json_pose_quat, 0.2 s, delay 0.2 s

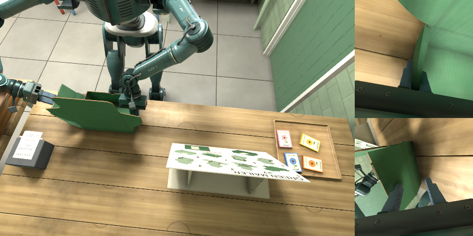R 479 -218 96, 0 80 -60, 0 -60 -80, 49. L 510 112 26, 46 -1 -89, -2 -100 0, 9. Base. Camera 847 316 829, -40 -1 -91, -6 100 2
{"right": {"position": [0.479, -0.218, 0.096], "rotation": [0.446, -0.895, 0.002, -0.001], "gripper": 0.049}, "left": {"position": [0.510, 0.112, 0.026], "rotation": [0.004, 0.972, -0.010, 0.237], "gripper": 0.009}, "base": [0.000, 0.000, 0.000]}

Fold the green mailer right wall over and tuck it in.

{"right": {"position": [0.479, -0.160, 0.107], "rotation": [0.460, -0.888, 0.003, 0.000], "gripper": 0.060}, "left": {"position": [0.510, 0.112, 0.022], "rotation": [0.002, 0.971, -0.010, 0.239], "gripper": 0.000}}
